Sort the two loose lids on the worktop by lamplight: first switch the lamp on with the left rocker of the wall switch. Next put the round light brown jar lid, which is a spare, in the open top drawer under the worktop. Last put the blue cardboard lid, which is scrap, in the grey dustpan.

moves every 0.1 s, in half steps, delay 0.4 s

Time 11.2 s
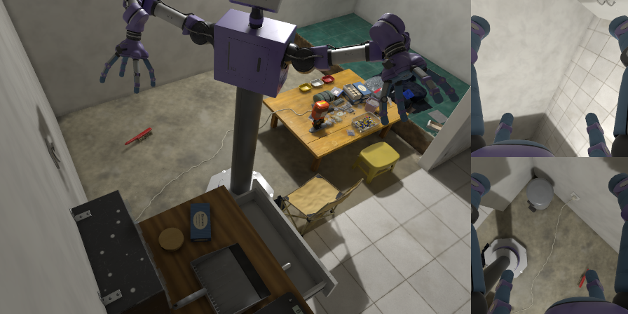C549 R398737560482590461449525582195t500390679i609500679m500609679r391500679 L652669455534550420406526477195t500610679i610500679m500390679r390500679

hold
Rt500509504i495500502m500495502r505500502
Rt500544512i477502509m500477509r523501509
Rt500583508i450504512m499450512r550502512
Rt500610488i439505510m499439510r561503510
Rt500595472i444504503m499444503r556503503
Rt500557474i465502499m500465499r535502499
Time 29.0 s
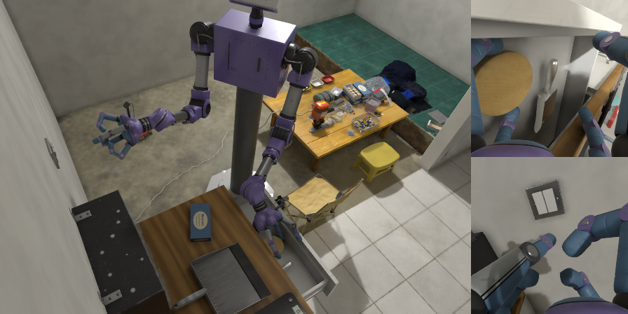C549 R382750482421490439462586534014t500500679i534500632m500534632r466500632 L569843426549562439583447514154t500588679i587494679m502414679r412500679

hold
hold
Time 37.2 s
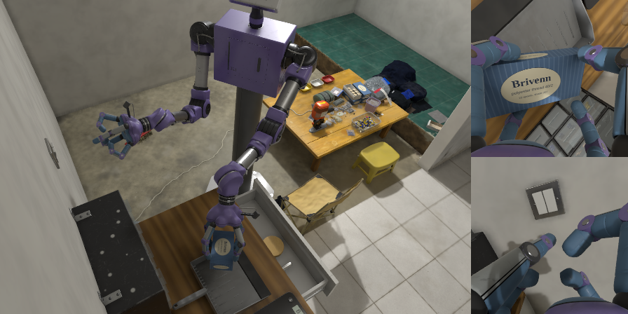C549 R382750482421490439462586534014t500500679i534500632m500534632r466500632 L509794391495577436569456442113t500565679i567501679m499433679r434500679

L505506494496500500500
Li488492499
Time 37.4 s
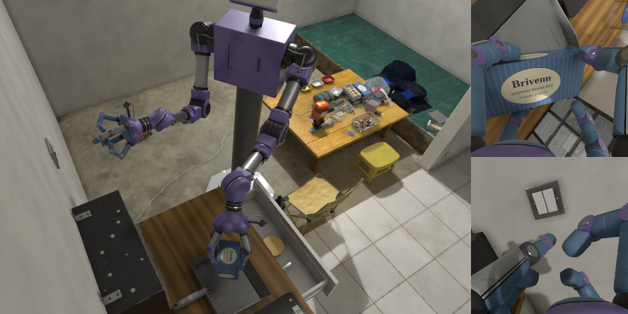C549 R382750482421490439462586534014t500500679i534500632m500534632r466500632 L513795386494573432567453443113t500565679i567501679m499433679r434500679

Li487491498m508512498
hold
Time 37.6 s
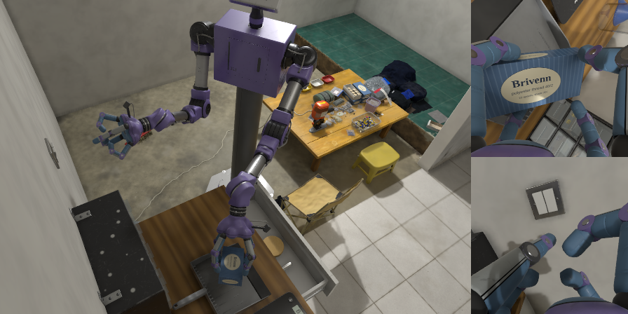C549 R382750482421490439462586534014t500500679i534500632m500534632r466500632 L516796381493570429567450445112t500565679i567501679m499433679r434500679

L500502500t500503500i490491498m508510498r498500500
L500510500m508509498
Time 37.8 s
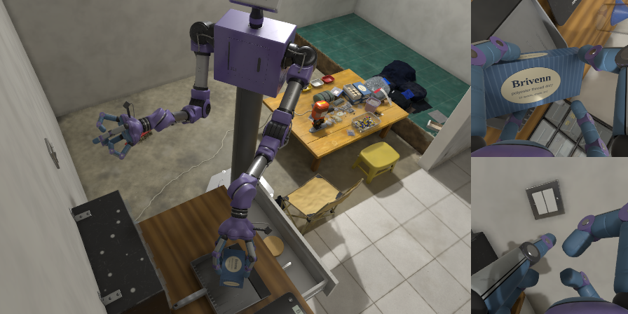C549 R382750482421490439462586534014t500500679i534500632m500534632r466500632 L516796381493568428567449445112t500565679i567501679m499433679r434500679

L500522500i490490498r498500500
L500536498498500500500
L499546492496498498500
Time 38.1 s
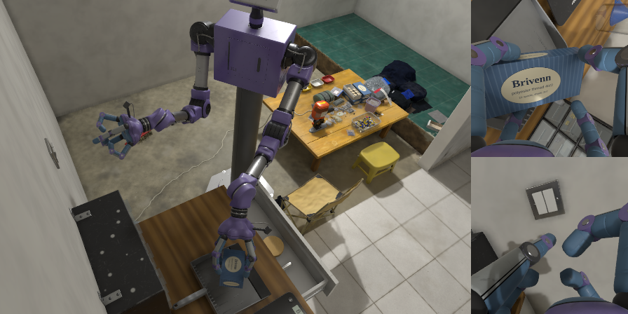C549 R382750482421490439462586534014t500500679i534500632m500534632r466500632 L516796381493568427567449445112t500565679i567501679m499433679r434500679

L497548488i490492499
L497540486498500500500
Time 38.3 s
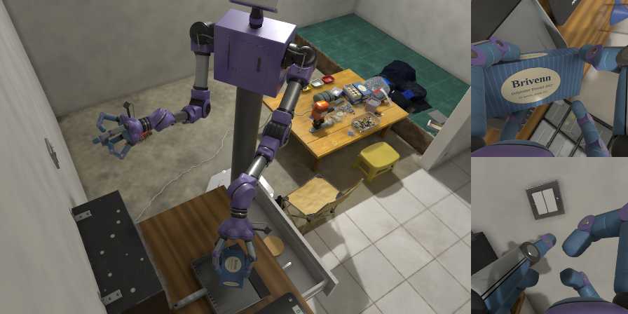C549 R382750482421490439462586534014t500500679i534500632m500534632r466500632 L516797381493568427567449445115t500567679i567501679m499433679r433500679

L499530488i491492499m509510499
L501518492t500506500i496492499m509504500r494500500
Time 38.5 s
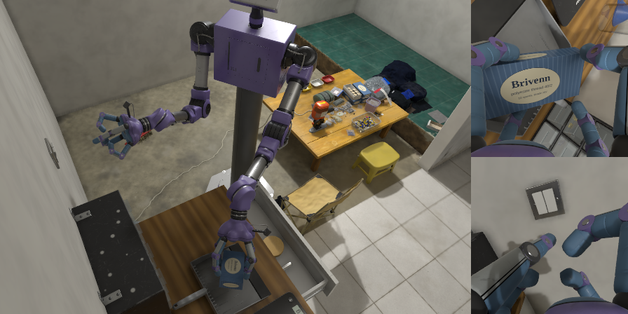C549 R382750482421490439462586534014t500500679i534500632m500534632r466500632 L516801380493568427567449446116t500568679i567500679m499432679r433500679

L500506496t500512500i504492499m509496500r488500500
L500502496i506493499m508495500
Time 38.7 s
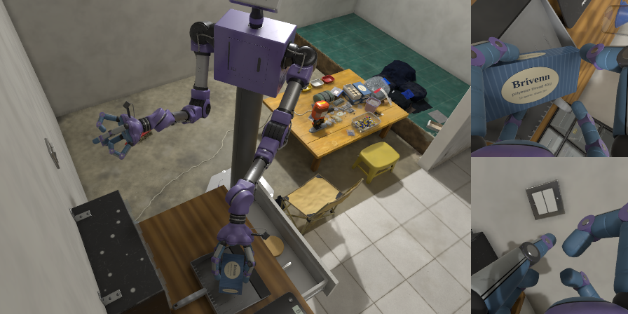C549 R382750482421490439462586534014t500500679i534500632m500534632r466500632 L516806379494567426567448447116t500568679i567499679m499432679r433500679

L500500496i507494500m506495500
L500498498i505496500m503496500
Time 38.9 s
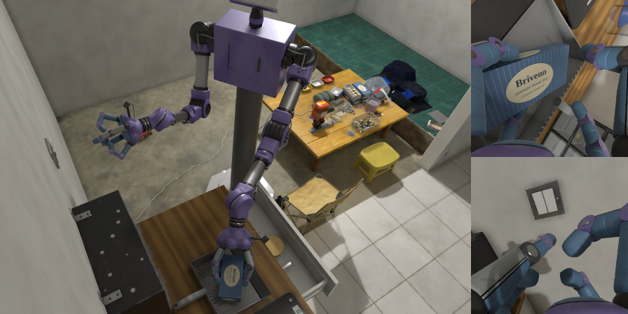C549 R382750482421490439462586534014t500500679i534500632m500534632r466500632 L516810377494567426567448447116t500568679i568499679m500432679r432500679

L500496498i504497500m503497500
L498496496m502497500
